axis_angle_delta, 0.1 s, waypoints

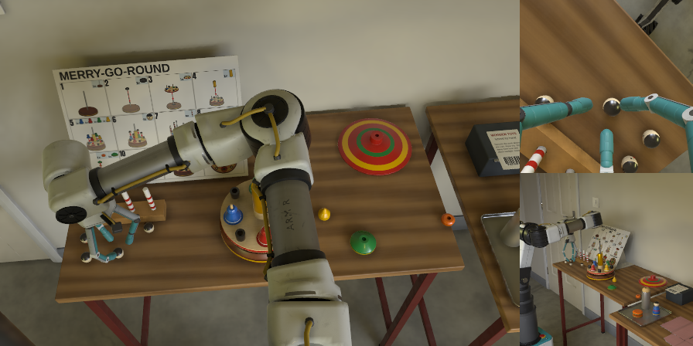R 497 115 47, 0 0 -100, -14 99 0, 35, tips 0 -24 200, 21 12 200, -21 12 200. Base. Camera -40 -152 979, 58 -7 -81, -18 -98 -4

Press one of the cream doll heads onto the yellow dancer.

position: -0.3 0.6 -2.0; rotation: -0.20 -0.89 -0.41 0.3; gripper: 3.7; thumb: 0.0 0.0 0.0; index: 0.0 0.0 0.0; middle: 0.0 0.0 0.0
base: 0.0 0.0 0.0
